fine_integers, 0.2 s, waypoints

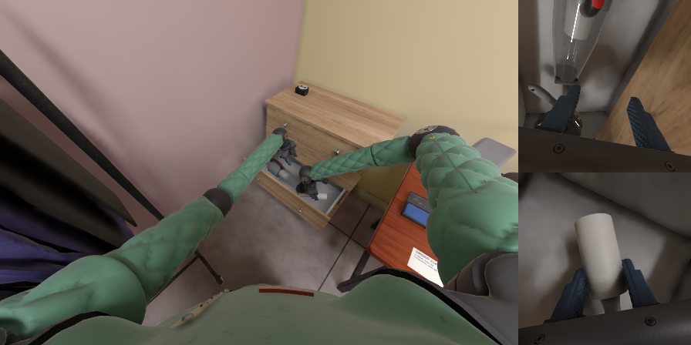R 662 -429 324, -17 -41 -90, -98 20 9, 42. L 847 -306 470, -4 -45 -89, 67 -67 31, 58. Camera 139 -15 1243, 63 -7 -77, -12 -99 0
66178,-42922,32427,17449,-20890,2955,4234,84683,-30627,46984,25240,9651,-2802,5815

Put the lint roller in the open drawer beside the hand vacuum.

65864,-43651,29366,17454,-20908,2984,3626,84717,-30622,47027,25220,9582,-2695,5815
